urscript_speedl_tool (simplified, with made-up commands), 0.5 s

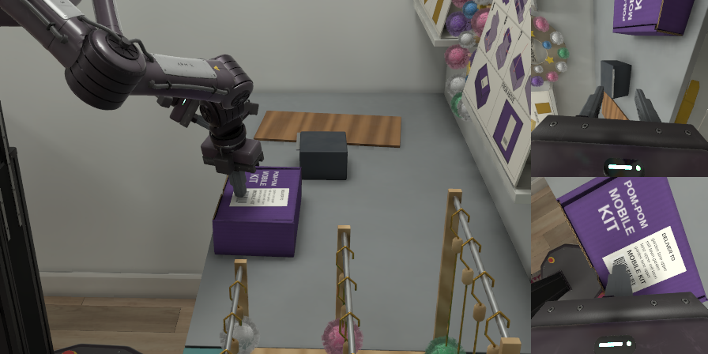R -66 678 1314, 12 97 23, 90 -1 -43, 0. L -99 622 1550, 86 50 -9, -50 87 5, 50. Base. Camera 767, -1 44 90, 100 2 0

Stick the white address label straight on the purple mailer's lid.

right: speedl(in_tool([0.000, 0.020, -0.099, -0.07, 0.03, -0.02]), a=5)
right: rq_move(202)
left: speedl(in_tool([-0.001, 0.000, 0.001, 0.00, 0.00, 0.00]), a=5)
left: rq_move(140)
set_base([0.000, 0.000, 0.000])
